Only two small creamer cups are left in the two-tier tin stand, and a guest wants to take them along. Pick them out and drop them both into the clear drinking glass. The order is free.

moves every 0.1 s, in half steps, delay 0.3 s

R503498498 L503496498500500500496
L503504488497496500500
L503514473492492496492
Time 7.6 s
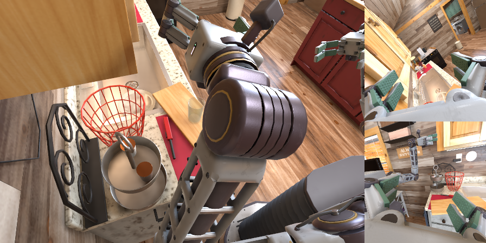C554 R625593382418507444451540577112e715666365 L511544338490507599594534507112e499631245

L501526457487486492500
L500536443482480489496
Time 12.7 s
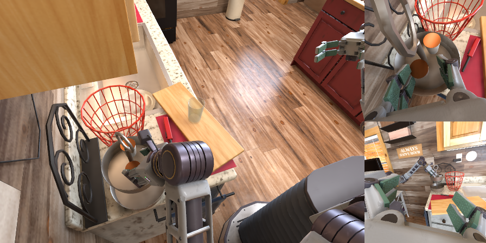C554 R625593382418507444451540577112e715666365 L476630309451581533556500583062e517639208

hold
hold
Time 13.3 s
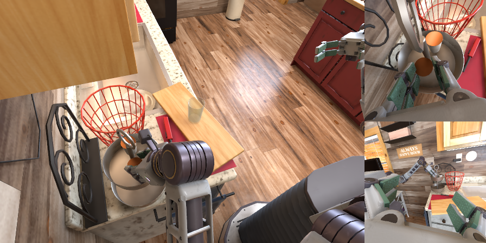C554 R625593382418507444451540577112e715666365 L476629309451581533556501583039e517639208

L490462500511528512500
L487468500514534512500
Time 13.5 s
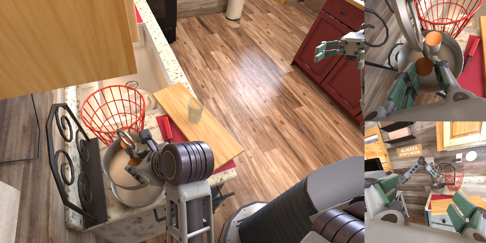C554 R625593382418507444451540577112e715665365 L476629309451581534557501582039e517639207

L490478500516532511500
L496490501510520507500
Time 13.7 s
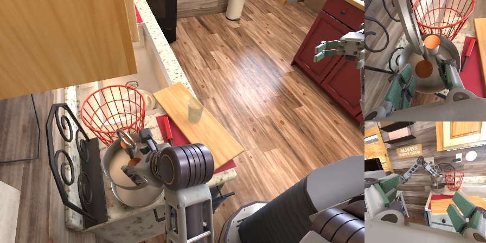C554 R625593382418507444451540577112e715665365 L475626309452578540563500577062e518639207

L500494500
hold
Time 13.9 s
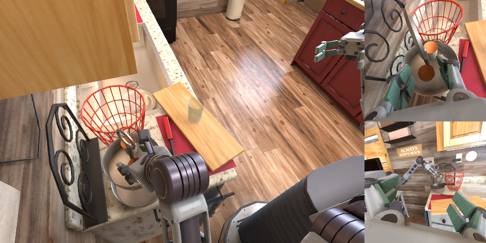C554 R625593382418507444451540577112e715665365 L474623310454574550573499568062e520643206

hold
hold
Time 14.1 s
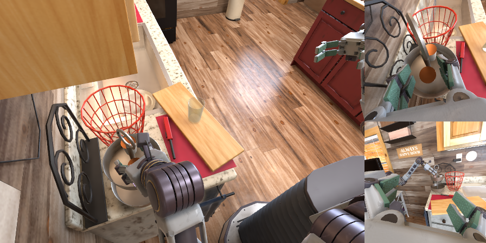C554 R625593382418507444451540577112e715665365 L473623310456571555577499564062e523646205

hold
L505498496
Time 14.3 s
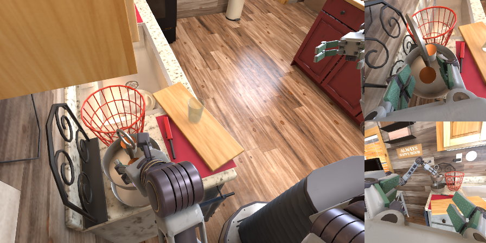C554 R625593382418507444451540577112e715665365 L473623310456571555577499564062e523646205

hold
hold
hold
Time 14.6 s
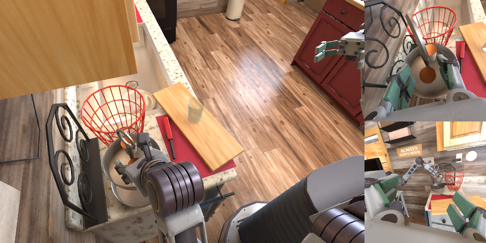C554 R625593382418507444451540577112e715665365 L473623310456571555577499564062e523646205

L498512507500500503500
L490526513
L490530513
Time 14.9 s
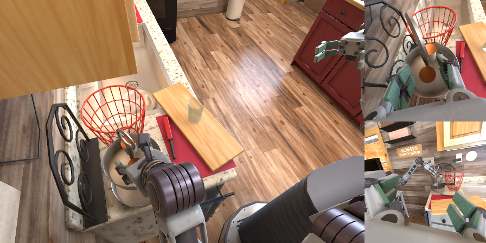C554 R625593382418507444451540577112e715665365 L473623310456571555577499564062e523646205

L493522510
L498510504
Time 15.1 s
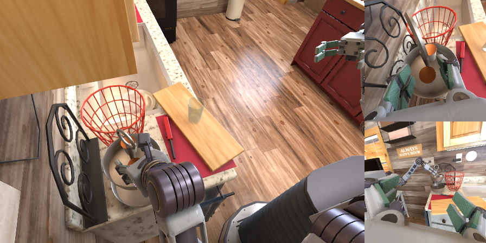C554 R625593382418507444451540577112e715665365 L473624310455571554577499564062e523646205

hold
L503496498
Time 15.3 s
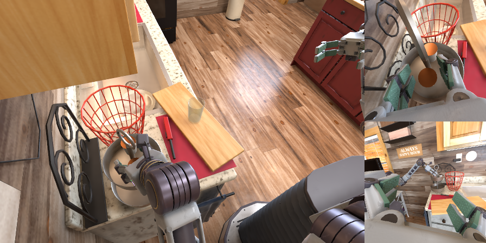C554 R625593382418507444451540577112e715665365 L471628312455571554577500564062e524647204

L503496498500500500477
hold
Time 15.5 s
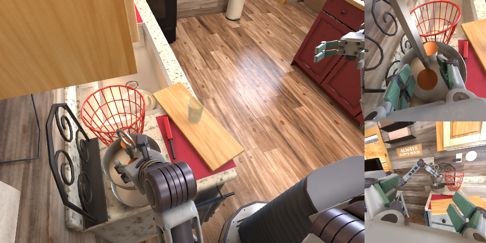C554 R625593382418507444451540577112e715665365 L471629313455571554577500564062e524647204

hold
hold
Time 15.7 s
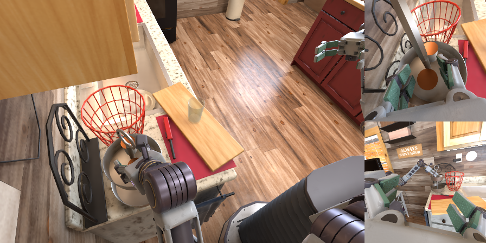C554 R625593382418507444451540577112e715665365 L471629313455571554577500564062e524647204

hold
hold
